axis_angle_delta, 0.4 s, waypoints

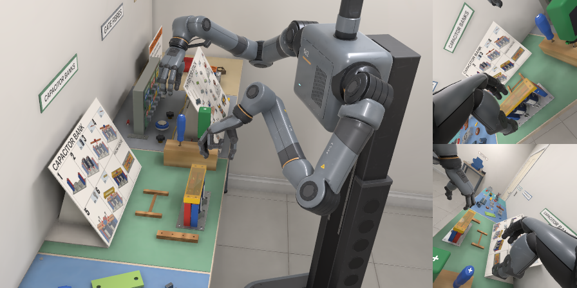R 501 -266 301, 11 18 -98, 56 80 21, 59, tips 17 9 124, 27 84 125, 6 84 125, -13 40 66. L 406 6 203, 9 24 -97, -94 34 0, 59, tips 17 -9 124, 27 -84 124, 6 -84 125, -13 -40 67. Base. Camera 799 1281 1056, -25 -82 -52, -97 25 6

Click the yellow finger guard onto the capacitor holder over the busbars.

done
